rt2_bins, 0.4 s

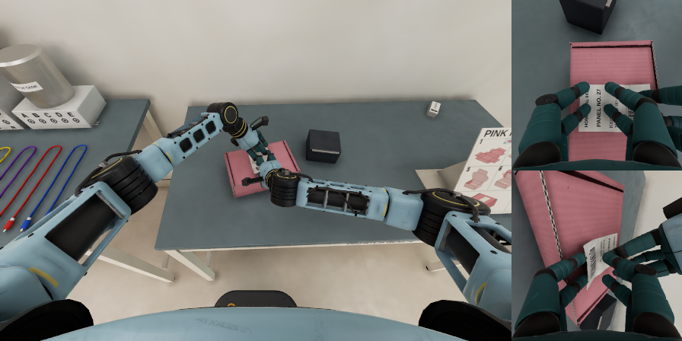R 527 -29 904, 75 18 -64, 62 15 77, 20, tips 19 -21 131, 19 15 131, -19 16 131, -19 -20 131. L 604 -22 902, 13 -52 -84, -97 -23 -1, 20, tips 19 18 131, 19 -18 131, -19 -16 131, -19 19 131. Base. Head 0 55. Camera 125 0 1462, 57 0 -82, 0 -100 0

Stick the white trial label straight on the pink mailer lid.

0 117 124 129 128 128 128 255 128 137 125 128 118 124 128 118 124 128 140 124 128 128 129 128 128 128 210 128 128 128 128 128 128 128 127 128 128 129 129 128 128 128 128 128
